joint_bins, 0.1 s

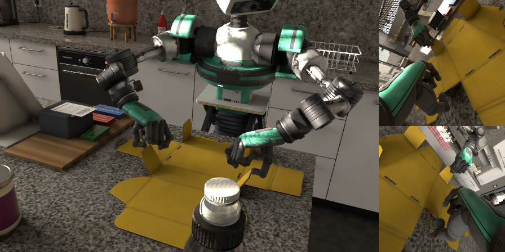R joints 81 30 -63 67 104 -66 -66, 625 -65 50, 22 16 -96, 1 99 17, 18, tips 15 23 104, 17 70 107, 6 44 75, -10 40 66, -22 39 60. L joints 77 38 -55 62 106 -76 -78, 630 180 51, 23 -15 -96, 0 99 -16, 18, tips 14 -24 104, 17 -70 107, 6 -44 75, -10 -40 66, -22 -39 60. Torso joints 229. Base. Camera 1341 289 474, -86 -31 -40, -36 93 5

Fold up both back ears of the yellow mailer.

129 126 127 129 126 130 132 37 128 128 128 128 128 128 128 128 128 128 128 128 128 128 128 131 127 123 130 130 131 132 35 128 128 128 128 128 128 128 128 128 128 128 128 128 128 128 128 128 128 128
